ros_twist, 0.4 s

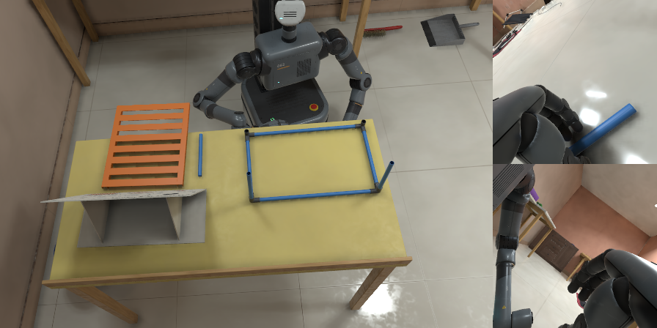R 376 -144 464, 7 65 -76, 8 76 65, 42, tips 16 17 124, 26 76 124, 6 76 125, -13 40 67. L 511 245 16, 0 -1 -100, -80 -60 0, 30, tips 15 -23 124, 26 -70 124, 6 -69 124, -13 -40 67. Base. Camera 1395 -542 2051, -50 10 -86, 30 95 -6

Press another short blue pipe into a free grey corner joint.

right_twist: {linear: {x: 0.000, y: 0.000, z: 0.000}, angular: {x: 0.00, y: 0.00, z: 0.00}}
right_gripper: {position: 0.041}
right_thumb: {thumb_x: 0.000, thumb_y: 0.000, thumb_z: 0.000}
right_index: {index_x: 0.000, index_y: 0.000, index_z: 0.000}
right_middle: {middle_x: 0.000, middle_y: 0.000, middle_z: 0.000}
right_ring: {ring_x: 0.000, ring_y: 0.000, ring_z: 0.000}
left_twist: {linear: {x: 0.001, y: 0.001, z: 0.000}, angular: {x: 0.00, y: 0.01, z: -0.01}}
left_gripper: {position: 0.009}
left_thumb: {thumb_x: 0.001, thumb_y: -0.005, thumb_z: -0.002}
left_index: {index_x: -0.001, index_y: 0.010, index_z: 0.000}
left_middle: {middle_x: 0.000, middle_y: 0.011, middle_z: 0.000}
left_ring: {ring_x: 0.000, ring_y: 0.000, ring_z: 0.000}
cmd_vel: {linear: {x: 0.000, y: 0.000}, angular: {z: 0.000}}
